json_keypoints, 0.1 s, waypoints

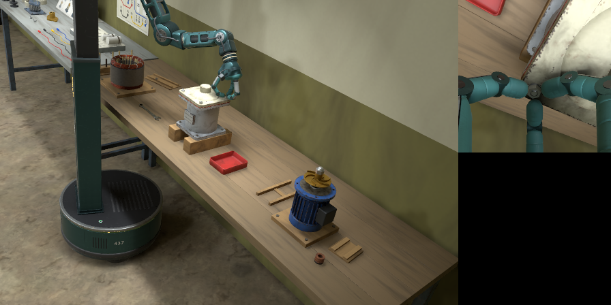R 417 -365 226, 0 0 -100, -31 95 0, 18, tips 0 -17 136, 15 9 136, -15 8 136. Base. Camera -241 -1971 986, 35 79 -51, 94 -33 13
{"arm": {"points": [416.9, -365.0, 345.6, 422.8, -382.5, 225.6, 411.1, -346.7, 225.7], "thumb": [0.0, -17.1, 135.9], "index": [15.0, 8.7, 136.1], "middle": [-14.6, 8.4, 136.5]}, "base": [0.0, 0.0, 0.000]}

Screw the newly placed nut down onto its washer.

{"arm": {"points": [415.6, -364.8, 346.4, 425.4, -381.7, 226.5, 406.9, -348.7, 226.3], "thumb": [0.0, -16.8, 135.9], "index": [14.6, 8.5, 136.1], "middle": [-14.3, 8.5, 136.4]}, "base": [-0.4, 0.0, 0.000]}
